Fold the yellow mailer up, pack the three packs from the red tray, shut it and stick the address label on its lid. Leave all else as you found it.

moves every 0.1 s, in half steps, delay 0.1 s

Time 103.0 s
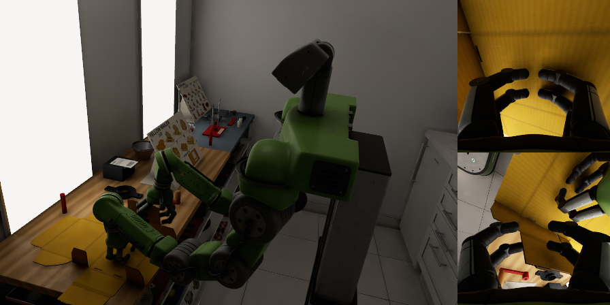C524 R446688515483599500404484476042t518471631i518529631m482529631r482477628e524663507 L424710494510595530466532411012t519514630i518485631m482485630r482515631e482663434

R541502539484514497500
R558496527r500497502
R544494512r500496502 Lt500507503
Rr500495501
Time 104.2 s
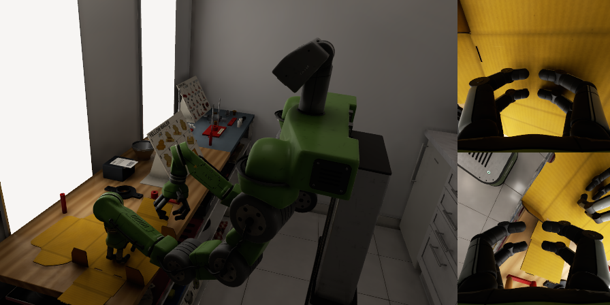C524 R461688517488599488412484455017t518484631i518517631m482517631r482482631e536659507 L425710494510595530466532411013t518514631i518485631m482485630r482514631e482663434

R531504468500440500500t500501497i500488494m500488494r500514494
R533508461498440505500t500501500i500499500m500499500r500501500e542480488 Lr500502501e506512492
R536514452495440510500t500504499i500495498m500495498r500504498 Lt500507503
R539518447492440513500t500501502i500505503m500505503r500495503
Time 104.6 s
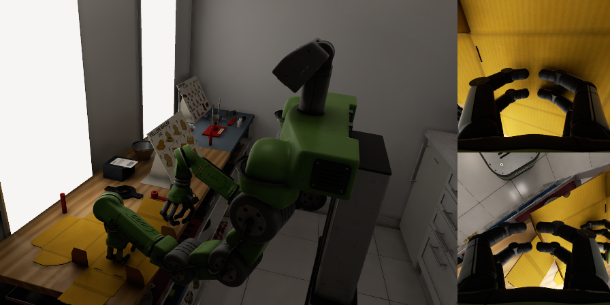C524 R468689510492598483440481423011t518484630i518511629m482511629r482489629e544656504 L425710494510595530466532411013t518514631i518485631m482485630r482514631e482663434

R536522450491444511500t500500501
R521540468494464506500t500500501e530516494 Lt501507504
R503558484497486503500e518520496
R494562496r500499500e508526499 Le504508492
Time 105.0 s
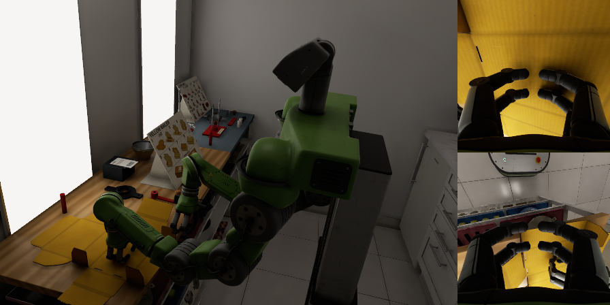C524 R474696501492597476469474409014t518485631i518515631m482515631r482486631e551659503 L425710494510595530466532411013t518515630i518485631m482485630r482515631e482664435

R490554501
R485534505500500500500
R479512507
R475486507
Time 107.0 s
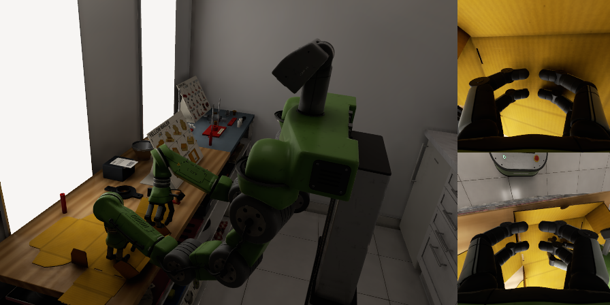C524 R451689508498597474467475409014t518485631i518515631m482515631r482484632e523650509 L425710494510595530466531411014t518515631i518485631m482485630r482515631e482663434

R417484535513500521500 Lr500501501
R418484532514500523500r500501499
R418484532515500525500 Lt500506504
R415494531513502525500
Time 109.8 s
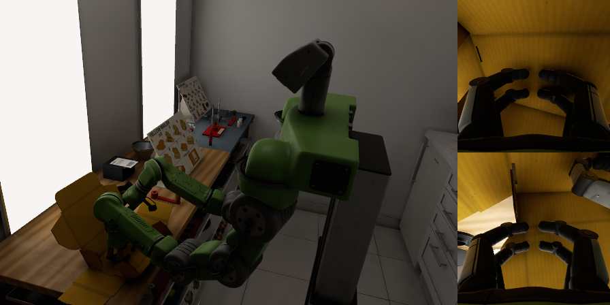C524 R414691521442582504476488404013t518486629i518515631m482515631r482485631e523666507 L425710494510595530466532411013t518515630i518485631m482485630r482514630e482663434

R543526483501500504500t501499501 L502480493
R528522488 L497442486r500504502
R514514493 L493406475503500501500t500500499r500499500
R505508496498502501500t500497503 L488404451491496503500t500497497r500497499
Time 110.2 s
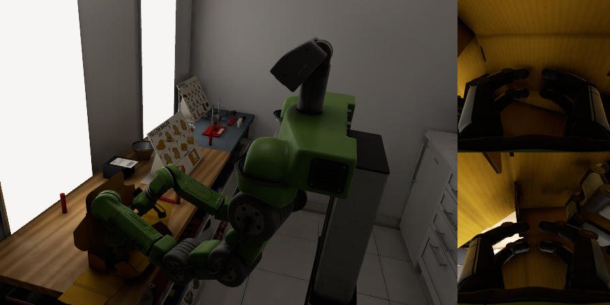C524 R420694519440580506477489403012t519487629i518515631m482515631r482485631e530669505 L424703492511594531467533412018t518519634i518485631m482486630r482519632e482661433

L481422432477494508500t500496497
L479456427470494510500
Rt500497503 L479486433467498509500r500499499
L481502437467500509500
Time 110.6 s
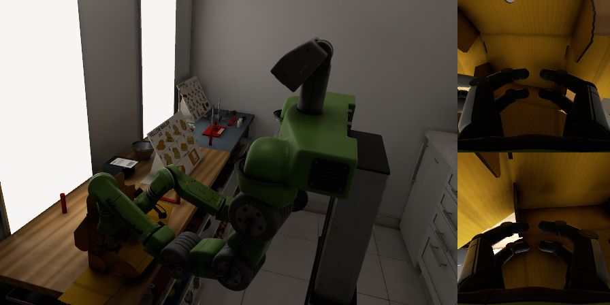C524 R420694518440580506476489404013t519486630i518515631m482515631r482485631e530669505 L421690480505598520468521407014t518516631i518485631m482485630r482516631e481655432

L481502443469500508500
L489502461479500507500
hold
Rt500497503
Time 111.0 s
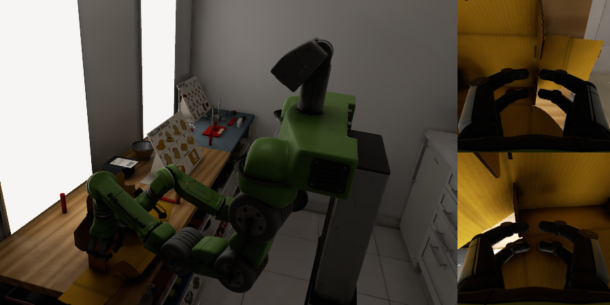C524 R420694518440580506476489404013t519486630i518515631m482515631r482485631e530669505 L417691469500600501468501405014t518515631i518485631m482485630r482515630e481652432

hold
hold
hold
L500500500
L497502499
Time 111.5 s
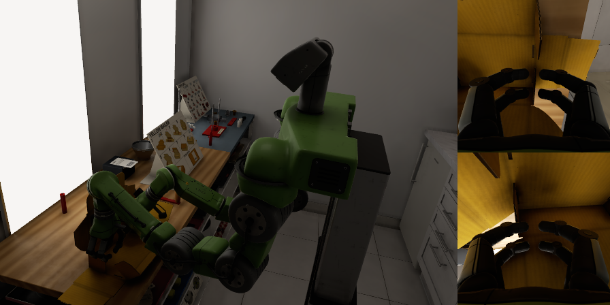C524 R420693518440580506476489404013t518486630i518515631m482515631r482485631e530669505 L417691469500600500468500405014t518515631i518485631m482485630r482515630e481652432

Rt500496503
hold
hold
L499508498t500505500i500495500m500495500r500504500
L497514499500502500500t500508500i500492500m500492500r500508500
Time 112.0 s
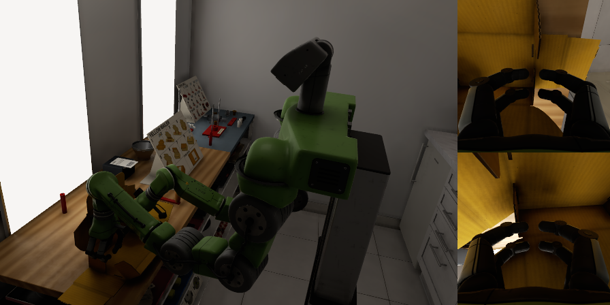C524 R421693518440580506476489404014t518485631i518515631m482515631r482485631e530669505 L417691468500600500468500405014t518515631i518485631m482485630r482515630e481652432

L497512499
L500510500
L502540499
L502572499
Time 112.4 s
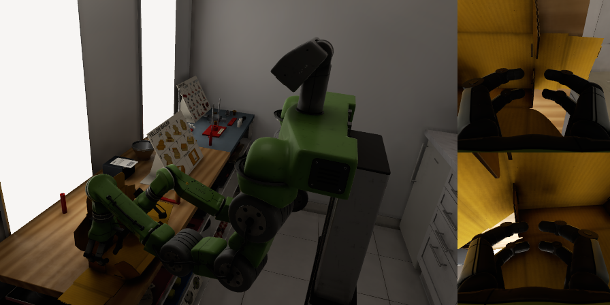C524 R421693518440580506476489404014t518485631i518515631m482515631r482485631e530669505 L416695468500600500467500406029t518523631i518478631m482478631r482523631e481655432

L502560499
hold
hold
hold
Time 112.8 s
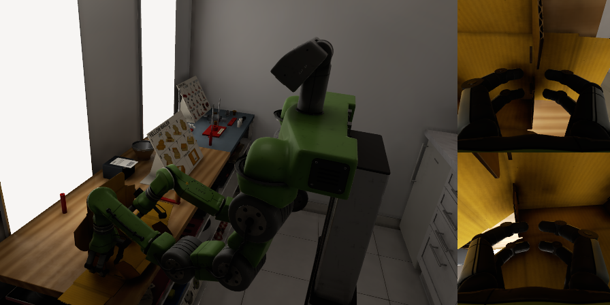C524 R420693518440580506476489404014t518485631i518515631m482515631r482485631e530669505 L416704468500600500467500406030t518523631i518477631m482477631r482523631e482659432

hold
Lm500507503r500493503
hold
Rt500496503
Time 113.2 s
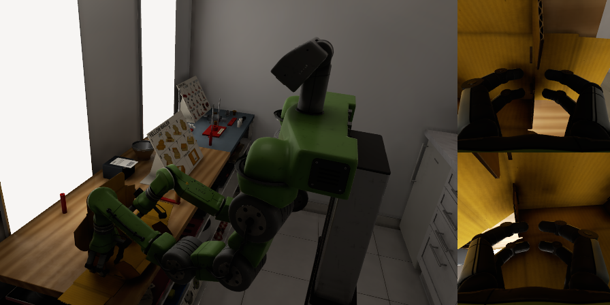C524 R421693518440580506476489404014t518485631i518515631m482515631r482485631e530669505 L416704468500600500467500406030t518523631i518477631m482481633r482519633e482659432

Lm500507502r500493502
Lm500508501r500492501
Lm500508500r500492500
Lm500510498r500490498
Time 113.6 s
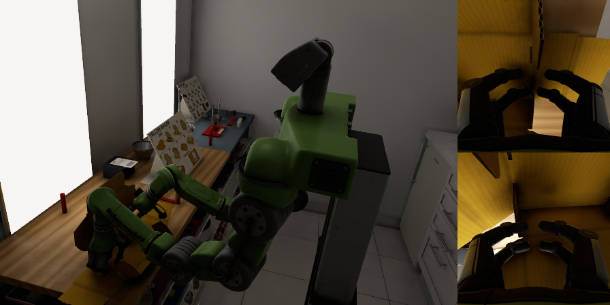C524 R421693518440580506476489404014t518485631i518515631m482515631r482485631e530669505 L416704468500600500467500406030t518523631i518477631m482490635r482511635e482659432

Lm500510497r500490497
Lm500510497r500490497
Lm500510496r500489496
hold
Lm500510495
L500504500r500490495
L500512500
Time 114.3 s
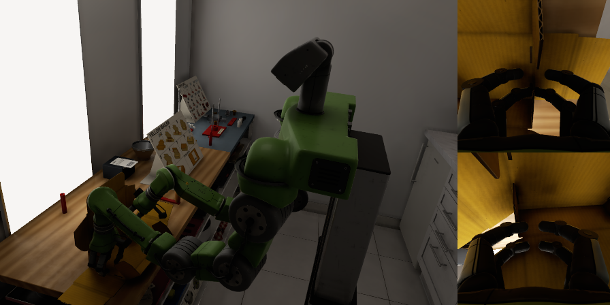C524 R421693518440580506476489404014t518485631i518515631m482515631r482485631e530669505 L416704468499600500467500406030t518523631i518477631m482493635r482507635e482659432

R501506502499500498500t501496502 L502522499
R501488502494500489500 L502522499
R503470503488500479500
R518462498484498472500t500499500
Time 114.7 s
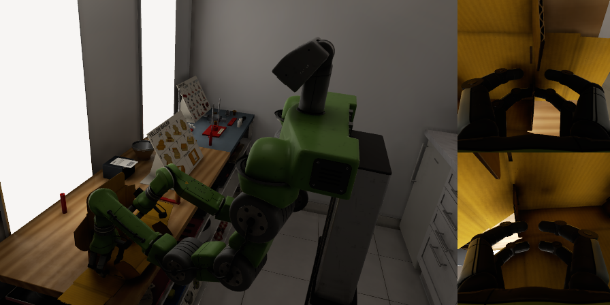C524 R421693518443582505475488404016t519483632i518515631m482515631r482485631e529668505 L416705468498600501467500406030t518523631i518477631m482493634r482507634e482660431

R536470488480496467500t499503499
R547476482480496465500t499503498
R553480482480496465500
R566490475481498469500t500501499
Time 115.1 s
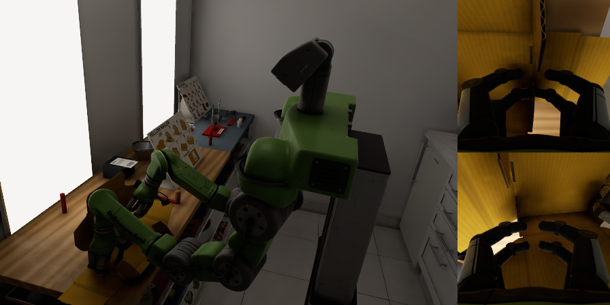C524 R429686515464593492474481405015t518484631i518515631m482515631r482485631e521659508 L416706468498600501467500406030t518523631i518477631m482493633r482507634e483660431

R581502470484500472500
R588510468487500475500t500501500
R589510470487498475500
R589510470487498475500
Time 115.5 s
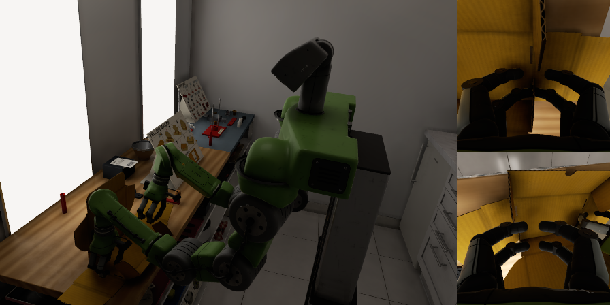C524 R443686510479596482470477407014t518485631i518515631m482515631r482485631e526657508 L416706468498600501467500406030t518523631i518477631m482493633r482507634e483660431

R585512469487498475500
R566520475490500478500
R539526485494500481500
R507530496495500487500
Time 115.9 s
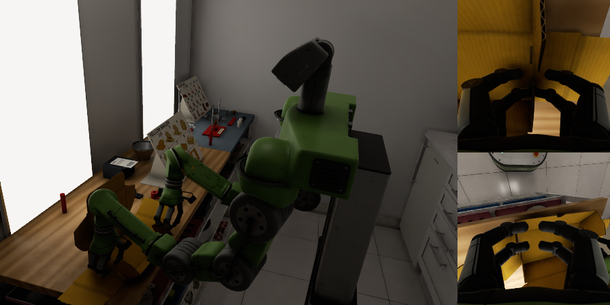C524 R460689504494596474467474409014t518485631i518515631m482515631r482485631e535656506 L416705468498600501467500406030t518523631i518477631m482493634r482507634e482660431

R482526504497498491500
R464514512497498492500
R455500516497500492500
R451498517497500492500
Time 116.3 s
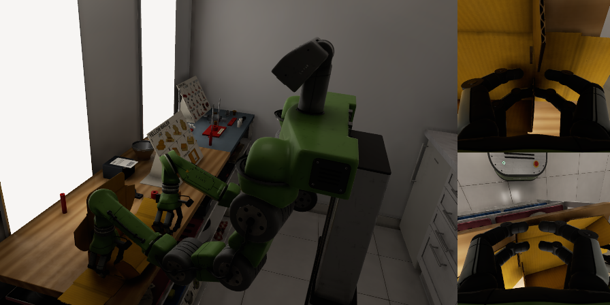C524 R458693505501596472466474410014t518485631i518515631m482515631r482486630e530655507 L416705468498600501467500406030t518523631i518477631m482493634r482507634e482660431

R451504517498500494500
R455508516498500494500
R460512514r500497502
R468514511499500496500
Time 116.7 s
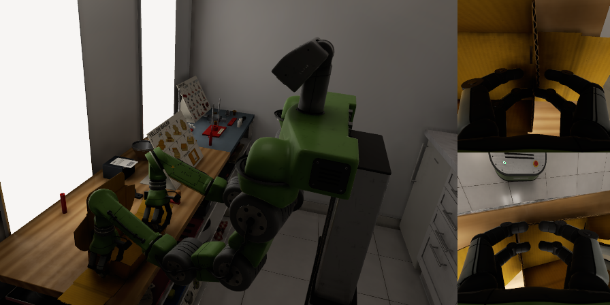C524 R449693508506595471464475410014t518485631i518515631m482515631r482487629e518651510 L416705468498600501467500406030t518523631i518477631m482493634r482507634e482660431

R475512508499500496500r500497503
R487508505
hold
R500504500r500497502
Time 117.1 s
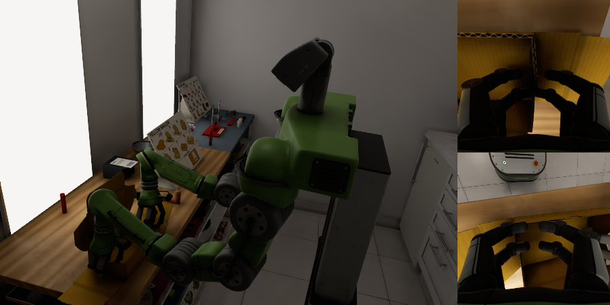C524 R443695510509595470464475410014t518485631i518515631m482515631r482486630e511650512 L416706468498600501467500406030t518523631i518477631m482493633r482507634e483660431

hold
Lt500498506i500507502
Rr500497502 Lt500491507
Lt500488505i500507503
Rr500496502 Lt500485501i500507502
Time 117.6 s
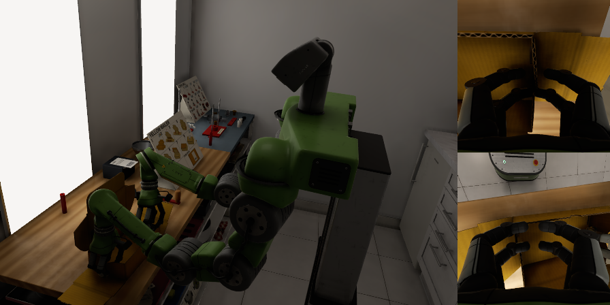C524 R443695510509595470464475410014t518485631i518515631m482515631r482486631e511650512 L416705468498600501467500406020t518518637i518482633m482493634r482507634e482660431

Lt500483498i500507501
Lt500482496i500509500
Lt501481492i500509498
Lt501479486i500510498
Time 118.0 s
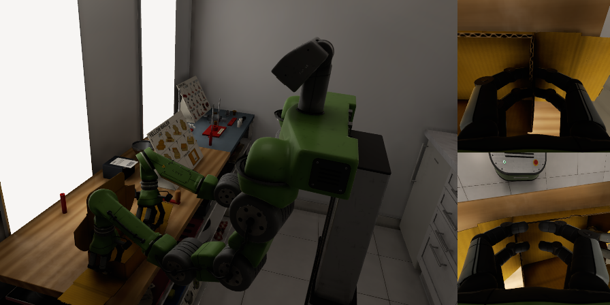C524 R443695510508595470464475410014t518485631i518515631m482515631r482485631e511650512 L416705468498600501467500406000t518501637i518487635m482493634r482507634e482660431

hold
Lt500493496
Lt500489491
Lt499487490
Lt499484489i500513496
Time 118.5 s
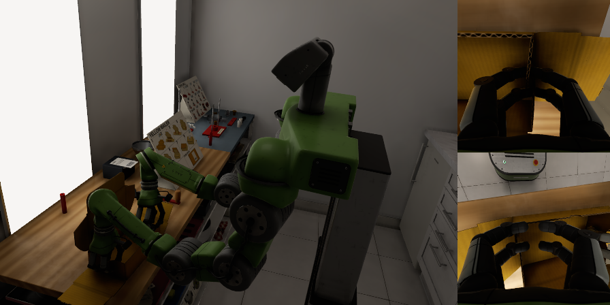C524 R443695510508595470464475410014t518485631i518515631m482515631r482485631e511650512 L416705468499600501467500406000t518498637i518485637m482493634r482507634e482660431

R503500501i500499500m500499500r500499501 L504514499t500482487
R503478501t500501500 L504524499t500480486
R500456506501506502500r500500501 L504534499
R489456531503528509500r500501500 L503542497
R482478559506554519500r500502499 L503552497
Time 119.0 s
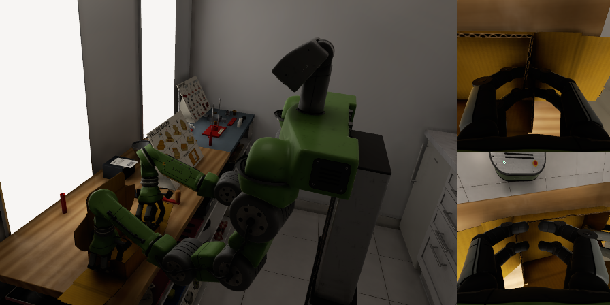C524 R443689511506595470461475411012t518486631i518514631m482514631r482484632e512648513 L416706468498600501466501406000t518494636i518481638m482493633r482507634e482660431

R478492577508568525500 L504558499
R479494581509572526500r500501499 L504560499
R483492580510570524500 L506550498
R487490579510570524500 Lt501502501
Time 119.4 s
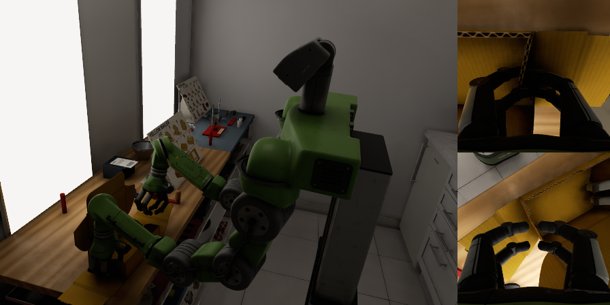C524 R439687524481596478432471432012t518486631i518514631m482514631r482486631e517658515 L416710468499600502466501406000t517491633i518477638m482493633r482507634e482661431

R489490580511572526500 Lt502503499
R492490581511572526500 Lt503505499
R496488580511572526500
R501488576511572526500 Lt501495494
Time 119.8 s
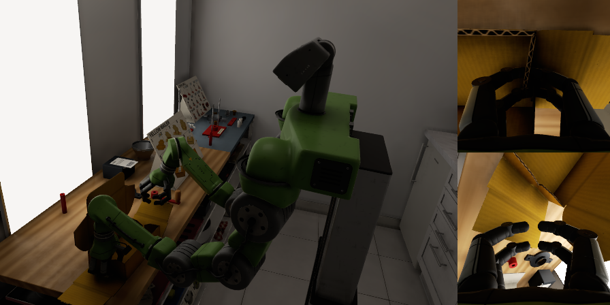C524 R437684544457590504412459475012t518486631i518514631m482514631r482486631e525668515 L416711469499600502467501406000t519499634i518485635m482494633r482508634e482662431

R504488575511572526500 Lt500486490
R504494568510566524500
R502528542508544516500
R497558510 L506532494t497487497
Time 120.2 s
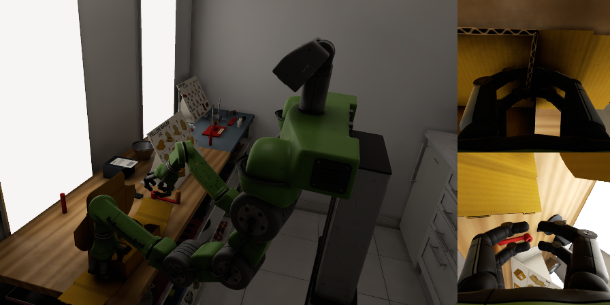C524 R437682559450581532418444513012t518486631i518514631m482514631r482486631e529673513 L415711469499600501467501406000t520499634i518485634m482494633r482508634e482662431

R490538472497504503500 Lt496484495
R482494447491500503500 Lt495483493
R476464436486498507500 Lt497481488
R474464437479498507500 Lt498480485
